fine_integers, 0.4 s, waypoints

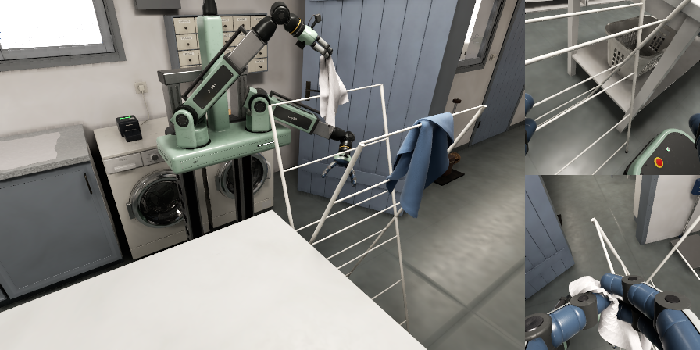R 340 314 1438, 20 79 -59, 97 -24 0, 0, tips 0 -8 143, 12 -2 146, -12 3 143. L 384 410 873, 52 -66 -54, -69 -70 19, 126, tips 0 75 145, 12 -74 147, -12 -74 147. Camera 1256 -536 1583, -75 45 -48, 52 85 -2
33999,31392,143769,-18847,-14676,-9618,0,0,-834,14302,1152,-168,14562,-1151,324,14268,38378,41006,87276,22459,-7886,10913,12610,0,7515,14544,1151,-7409,14652,-1152,-7409,14652

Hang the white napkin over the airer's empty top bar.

24561,31386,137424,-17542,-16116,-8592,0,0,898,13331,1151,-1918,13538,-1152,-564,13807,38384,41014,87269,22464,-7886,10910,12610,0,7516,14544,1151,-7410,14652,-1152,-7410,14652
